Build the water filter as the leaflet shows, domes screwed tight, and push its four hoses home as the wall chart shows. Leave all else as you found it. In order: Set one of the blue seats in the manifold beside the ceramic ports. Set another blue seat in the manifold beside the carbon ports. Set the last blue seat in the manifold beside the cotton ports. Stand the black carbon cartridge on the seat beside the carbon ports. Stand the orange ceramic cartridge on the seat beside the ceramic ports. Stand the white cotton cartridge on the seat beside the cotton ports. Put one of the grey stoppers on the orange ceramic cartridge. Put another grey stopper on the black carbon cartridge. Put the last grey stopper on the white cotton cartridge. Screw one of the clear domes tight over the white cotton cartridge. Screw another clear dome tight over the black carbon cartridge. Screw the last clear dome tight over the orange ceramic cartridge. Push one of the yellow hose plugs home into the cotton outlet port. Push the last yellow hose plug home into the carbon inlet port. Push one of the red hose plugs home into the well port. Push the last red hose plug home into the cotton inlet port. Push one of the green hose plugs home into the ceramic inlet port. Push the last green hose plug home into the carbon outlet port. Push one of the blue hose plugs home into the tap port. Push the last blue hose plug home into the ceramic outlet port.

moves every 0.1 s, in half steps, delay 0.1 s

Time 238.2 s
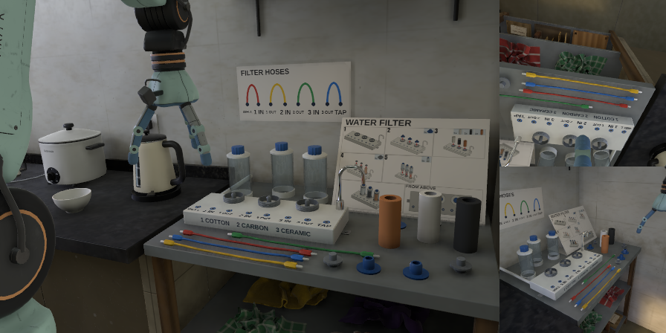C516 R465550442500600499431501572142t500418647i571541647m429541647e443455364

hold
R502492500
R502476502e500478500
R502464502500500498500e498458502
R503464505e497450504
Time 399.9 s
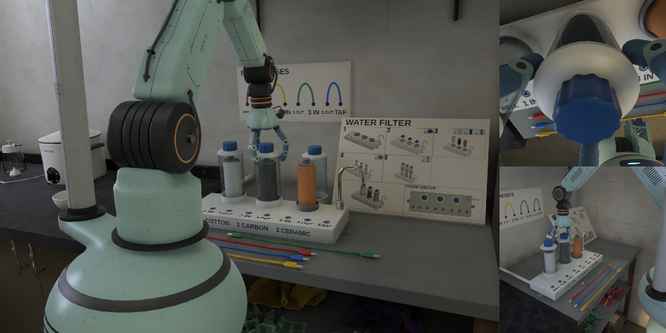C516 R508583550501600500531500405073t500456646i547516646m471527645e484469483

R505498505502534500500i450494483m518463485
R505498505500538500500t501529491i449496483m517460485
R505498505500540498500t501529491i448498483m516458485
R506498503500540498500t501529491i447501482m515455484
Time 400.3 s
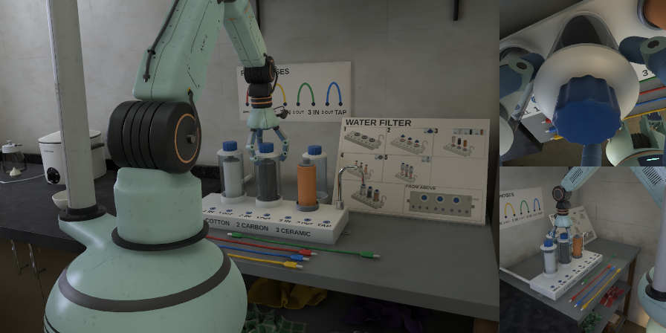C516 R508583550501600500518500402073t500457646i548513646m473531645e484469483

R504498501500532500500t501529491i446504482m514451483
Rt501529491i448508482m516449482
Rt501528491i448511483
hold
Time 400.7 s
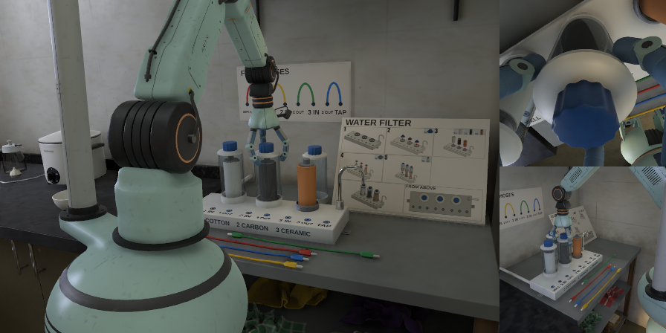C516 R509583551501600500508500400072t500457645i545509646m472535645e484470484

Rt501521494i455502486m520458485
Rt500507499i484502499m510487498
Rt500499500i501501500m499501500
Rt500497500i503502500m497501500
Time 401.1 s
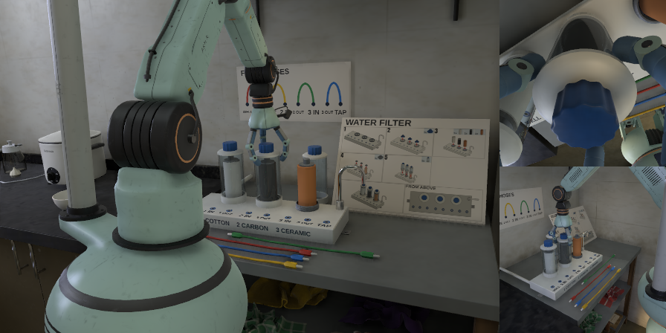C516 R509583551501600500507500400074t500456646i546508646m473536645e484470484

Rt500496500i503504500m494501500
Rt500494500i501509500m488496501
Rt500496501i497514501m489495502
Ri497510501m491492502
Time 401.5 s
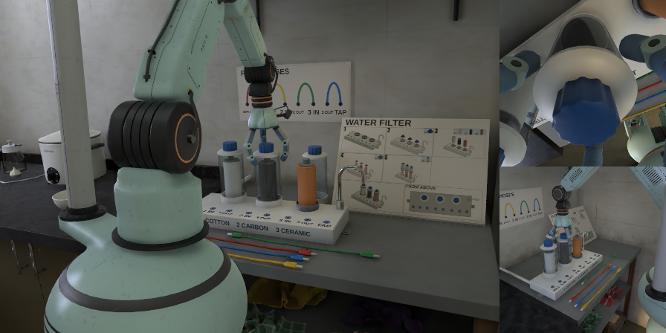C516 R508582550502600500502500400084t500450646i548517646m462533646e484469484

R500500500500498500500i496507501m495493501
R500500500500476500500
R500500500500450500500i498502500m499497500
R502500500500424500500m499498500
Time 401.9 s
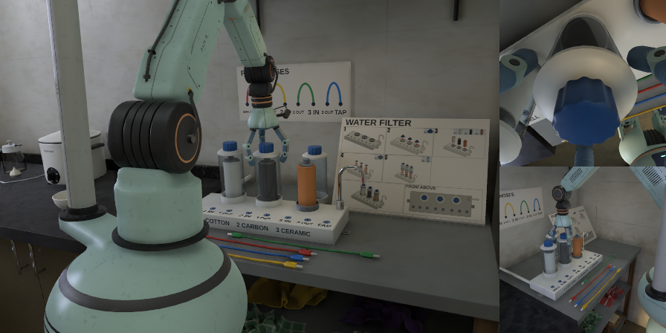C516 R508582550501600500521500402084t500450647i544524647m457526647e484469483

R502500500500408500500
R500498500500402500500
R500498500500402498500
R500500500500400498500
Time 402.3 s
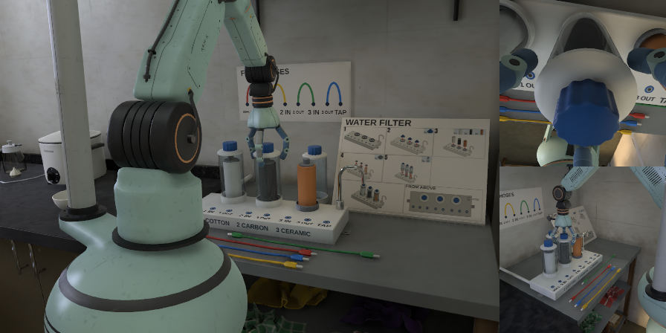C516 R509582550501600501574500432084t500450647i544525647m456525647e484469483

R500500500500400500500
R500500500500400500500
R500500500500400500500
R500500500500400500500
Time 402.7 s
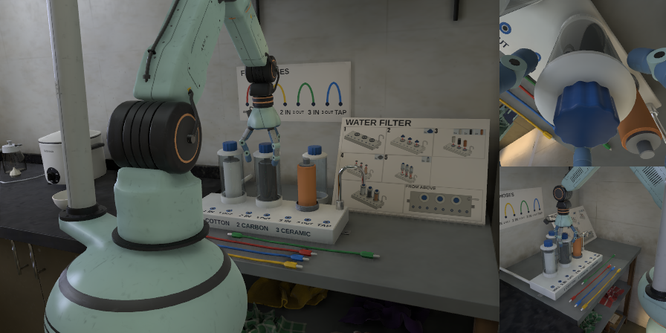C516 R508582550500600502599500511084t500450647i544525647m456525647e484469483

R500500500500402500500
R500500502500416500500
R500500500500434498500
R500500500500462498500
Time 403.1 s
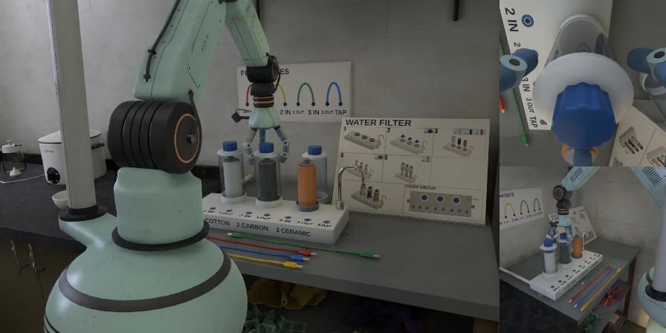C516 R508582551499600501574500568084t500450647i544525647m456525647e485469483

R500500500500486500500
hold
hold
Rt500506500i495498500m505497500
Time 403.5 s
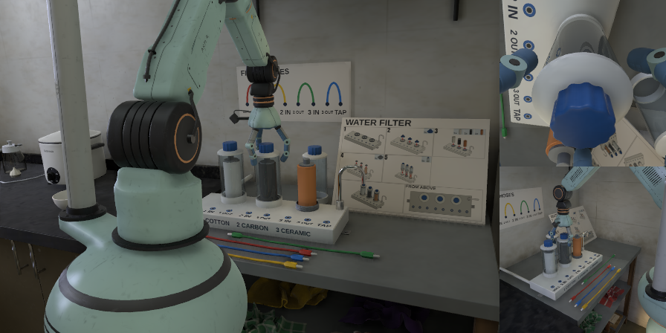C516 R508582551499600501569500572084t500450647i544525647m456525647e485469483

Rt500512500i489495500m510494500
Rt500508500i493497500m507496500
Rt500506499i491495498m511494498
Rt500517495i477487492m526485492
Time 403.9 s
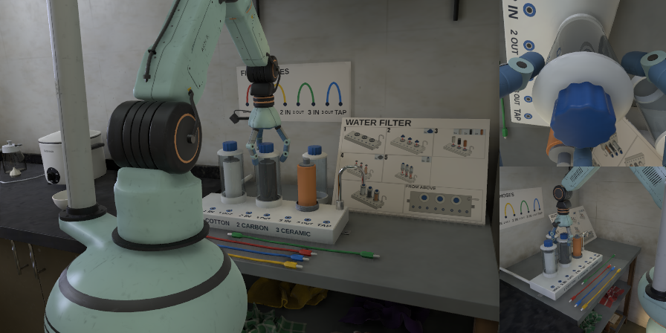C516 R509582550499600501569500572075t500456647i539522647m459524647e485469483

Rt500529490i464479484m539477483
R500500500500502500500
R500500500500510500500
R500498500500518500500
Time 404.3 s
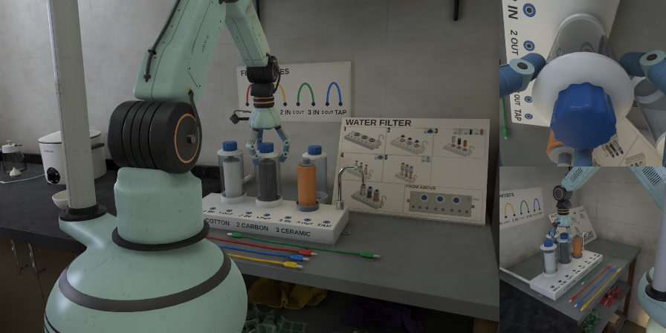C516 R509582550499600501571500570072t500457646i538520646m461524646e485469483

R498498502500524500500i463482485
R498498502500528500500m535475484
R497498504500530500500i459486485m532472485
R497498506500530500500i457489484m529470485
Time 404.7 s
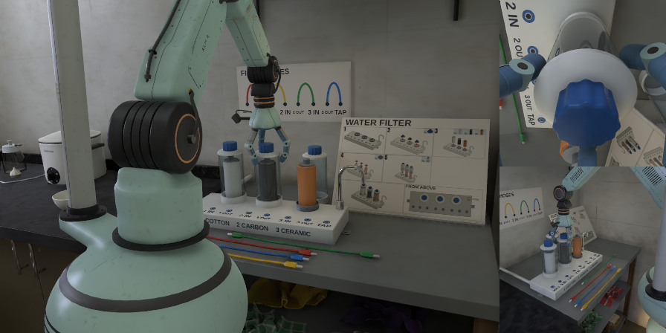C516 R509582550499600501581500558073t500457646i544515646m467529646e485469483

R495498505500522500500i455492484m526467485
R497498504i455494484m526465484
R497498504500510500500i455496484m526463484
Ri455497485m526462484
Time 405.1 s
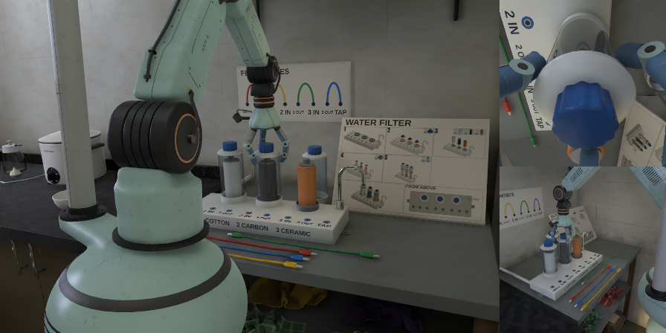C516 R509582550499600501584500554072t500457646i542514646m466530646e485470483

R498498502500512500500i454498484m526461483
R498498502500520500500i454498484m525460483
R498498502500530500500i454499484m525459483
R498498502502534500500i454501485m524457483
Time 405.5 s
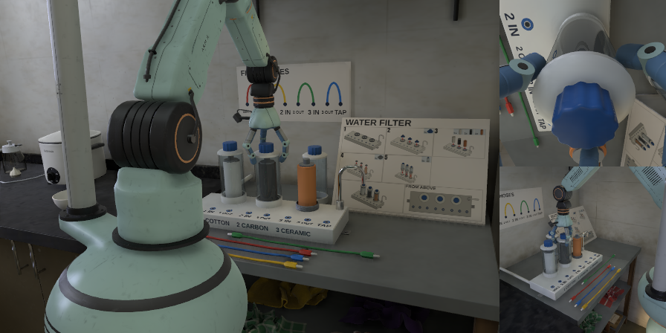C516 R509582550499600501588500548072t500458646i541513646m466531646e484469483

R498498500500536500500i454504485m523455483
R500498500500540500500t501527492i454506485m521452482
R500498500500538500500t501527492i453509485m519449482
R500498500500530500500t501527492i453512485
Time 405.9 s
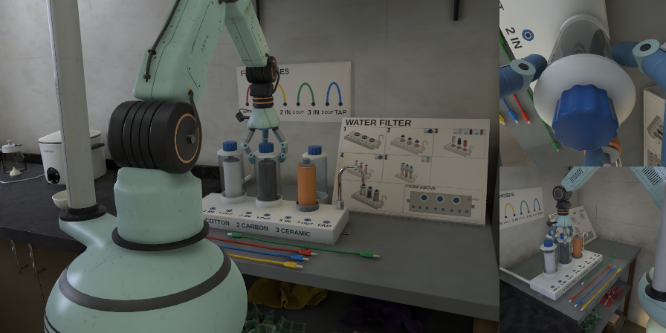C516 R508583550499600501594500534072t500458645i542509645m470537645e484469483

hold
Rt501525492i452514486m515446483
hold
Rt501525492i453514486m514447484
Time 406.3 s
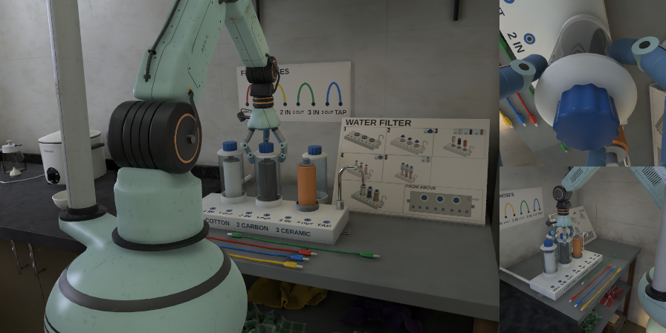C516 R508583550499600501595501530072t500458645i542507645m473538645e484470483

R502498500500522500500
R502496498500532500500t501525492m514447484
R503496496500536498500t501524493i456515487m514447485
R501496496500536498500t501523493i458517488m512447486
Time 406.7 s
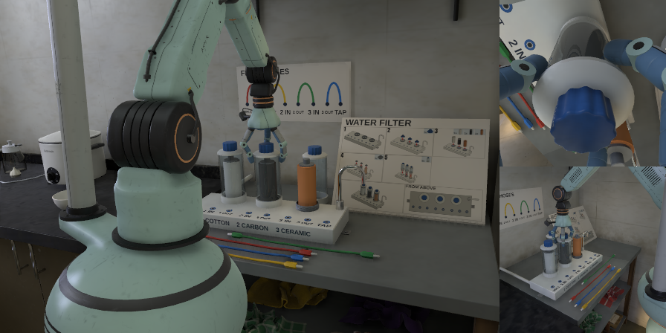C516 R508583551499600501598501517070t500459645i540503644m474541644e484470484

R503496494500536500500t501522494i460519490m510447488
R501496492500536500500t501519495i463521491m508448489
Rt501518495i466523493m505450491
R497496493500520500500t501518496i468525495m503453492
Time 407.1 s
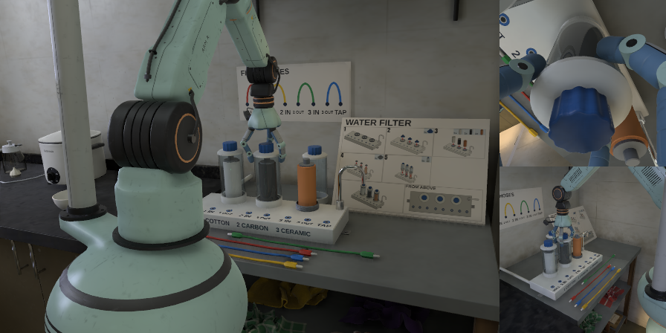C516 R509583551499600501600501504070t500457646i539498643m477541644e485470484

Rt501518496i470525496m502454493
R497496492t501517497i471525497m501455494
R497496492500518498500t501516497i472525497m500456495
R497496492500526498500t501517496i473525497
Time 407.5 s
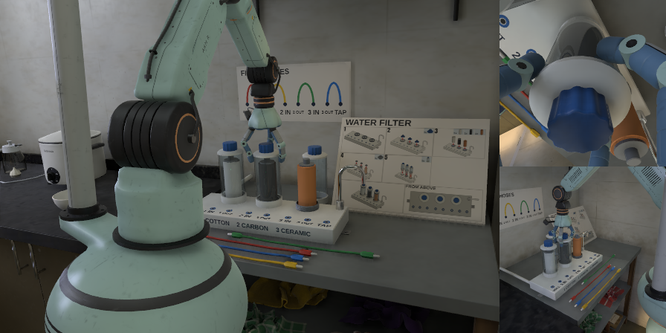C516 R509583552499600501600501503070t500456646i539498643m477540644e485470484

R495496491500534500500t501518496
R495498489500538500500t500517496i479509496m507469495
R494498485498538500500
R490498484498538500500t500520495i481498494m508468494
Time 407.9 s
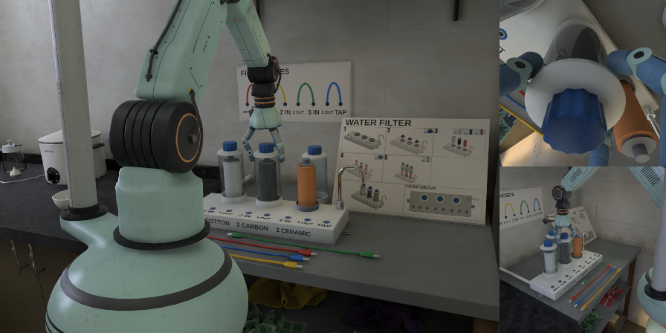C516 R510583552500600503599500486068t500454646i535508644m480539644e485470484

R488496486498538502500t500523495i478500494m508468494
Rt500525495i476501494m508468493
R484496488498520500500i477503494
Rt500525495m506469494
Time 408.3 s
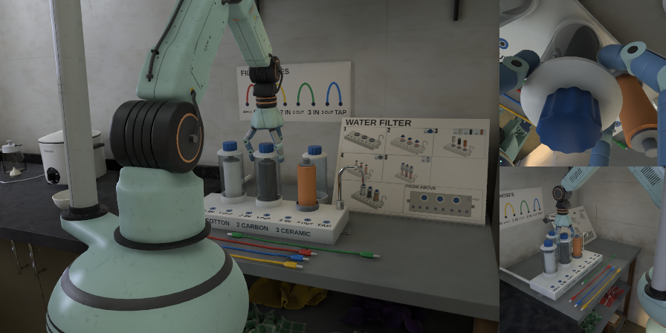C516 R511583552500600502597501476067t500452646i535503643m483538644e485470484

hold
Rt500524495i478505495m505469494
hold
R482496487
